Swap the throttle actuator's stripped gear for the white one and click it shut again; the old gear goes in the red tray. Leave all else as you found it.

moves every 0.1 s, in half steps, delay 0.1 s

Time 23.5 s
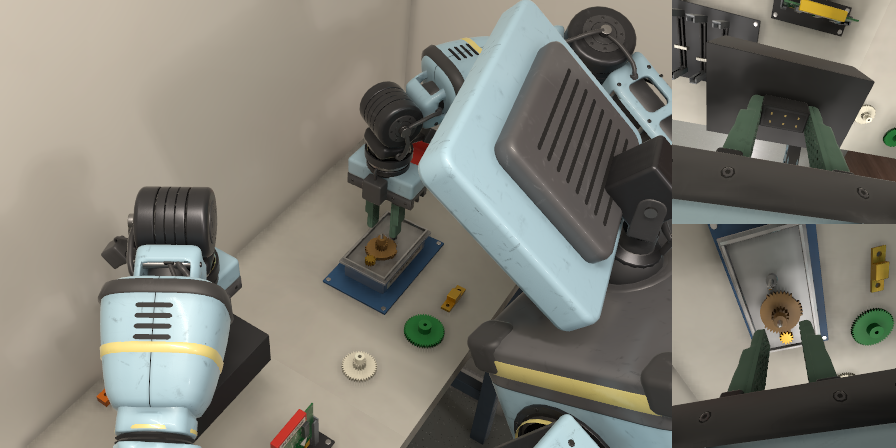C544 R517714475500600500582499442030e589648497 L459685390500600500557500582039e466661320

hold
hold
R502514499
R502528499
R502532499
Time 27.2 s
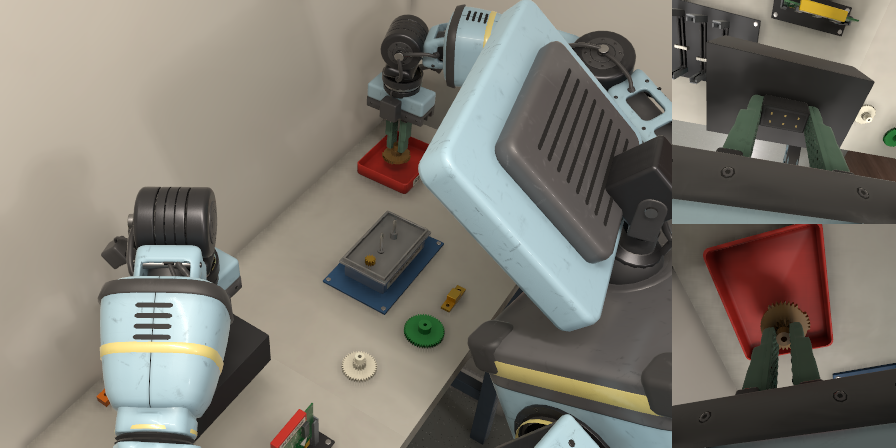C544 R527723536500600500582500442013e598664507 L459685390500600500557500582039e466661320

R500536500
R500528500
R499522498
R500516500
R500510500
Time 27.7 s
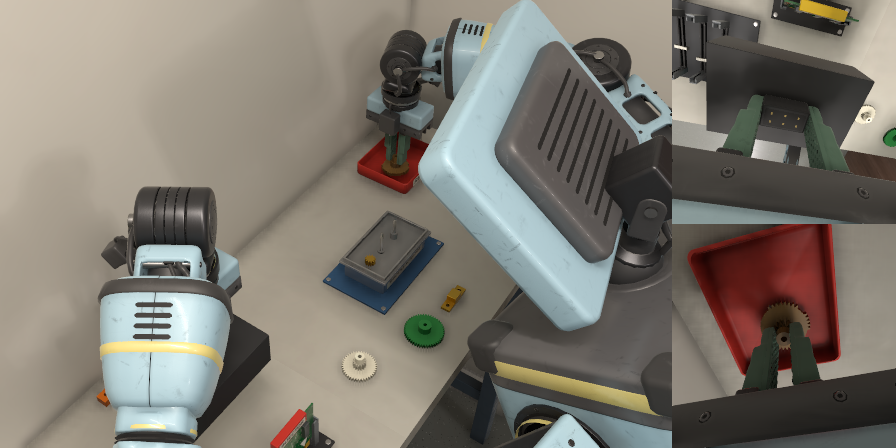C544 R527731536500600500582500442013e598668508 L459685390500600500557500582039e466661320

hold
hold
R500502500500500500517
hold
hold
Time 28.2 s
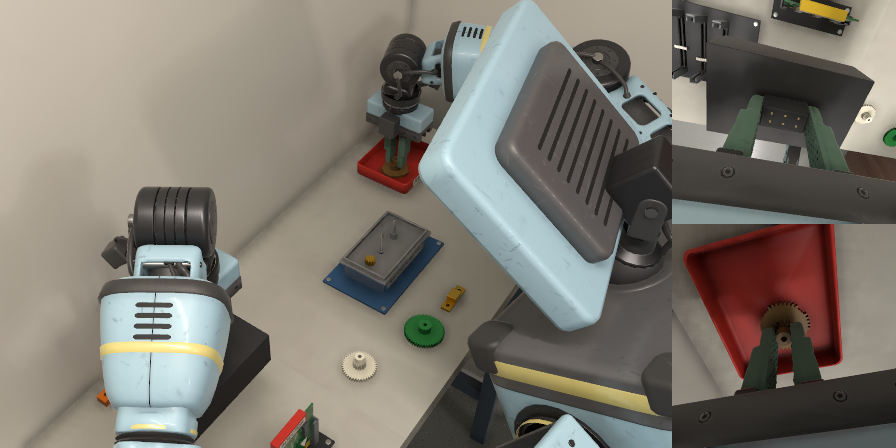C544 R527732536500600500582500442028e598668508 L459685390500600500557500582039e466661320

hold
R500484500
R500456500
R495436482e505460492
R492434452
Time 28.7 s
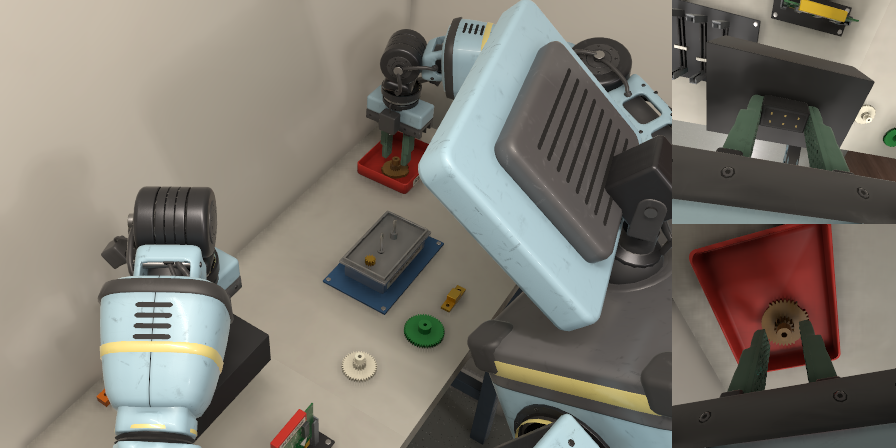C544 R527726536500600500582500442030e598663507 L459685390500600500557500582039e466661320

R488446423
R484462408
R482476398
R482482396
R481486394
